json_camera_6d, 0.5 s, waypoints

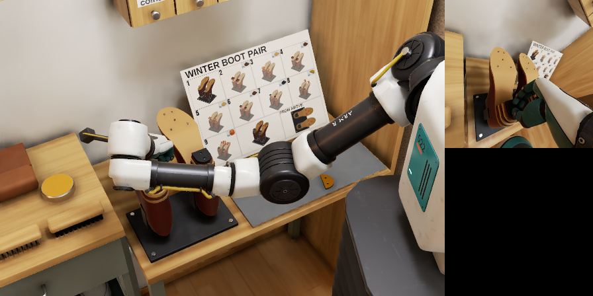R -166 54 1314, 2 73 68, 26 -66 70, 6, tips 15 37 123, 23 57 124, 6 58 123, -10 40 66, -21 39 60. Base. Camera 1912, -4 -73 -68
{"arm": {"position": [-0.166, 0.054, 1.314], "rotation": [-0.966, -0.161, 0.205, 0.259, -0.665, 0.700], "gripper": 0.006, "thumb": [0.015, 0.037, 0.123], "index": [0.023, 0.057, 0.124], "middle": [0.006, 0.058, 0.123], "ring": [-0.010, 0.040, 0.066], "little": [-0.021, 0.039, 0.060]}, "base": [0.000, 0.000, 0.000]}

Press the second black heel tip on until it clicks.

{"arm": {"position": [-0.166, 0.048, 1.311], "rotation": [-0.965, -0.141, 0.219, 0.256, -0.664, 0.702], "gripper": 0.000, "thumb": [0.016, 0.041, 0.121], "index": [0.023, 0.056, 0.124], "middle": [0.006, 0.057, 0.123], "ring": [-0.010, 0.040, 0.061], "little": [-0.020, 0.040, 0.056]}, "base": [0.000, 0.000, 0.000]}
